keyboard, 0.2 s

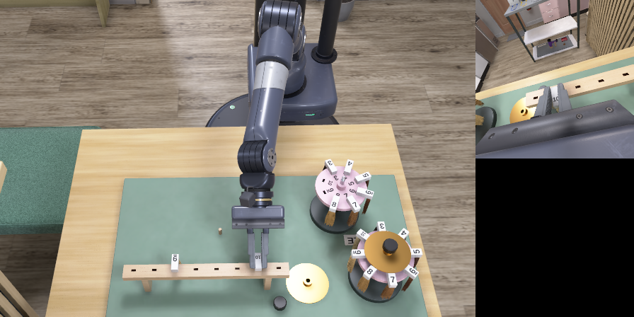R 44 1034 499, 1 56 -83, -100 -1 -2, 14. Base. Camera 1144, 0 80 60, 100 0 0

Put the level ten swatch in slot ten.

> r9 x5
